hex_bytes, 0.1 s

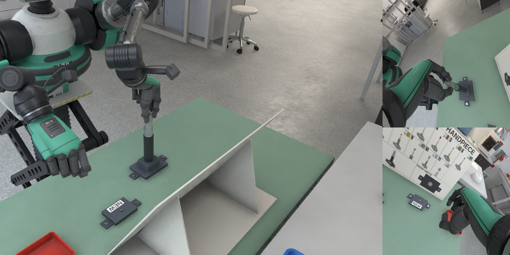R -221 503 568, 6 100 3, 77 -3 -64, 11, tips 17 28 106, 17 66 107, 7 44 74, -10 40 66, -21 40 59. L -81 475 776, 0 100 -2, -25 -2 -97, 16, tips 15 -28 124, 24 -57 125, 7 -62 126, -10 -40 66, -21 -39 60. Base. Camera 656, 3 55 84, 100 -6 0

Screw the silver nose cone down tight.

800800800800800800E26800800800800800800800800800800800800800800800800800800800800800FFF8017BE7E47F28227EE7F58297F48008007F380D80D7F3800800800
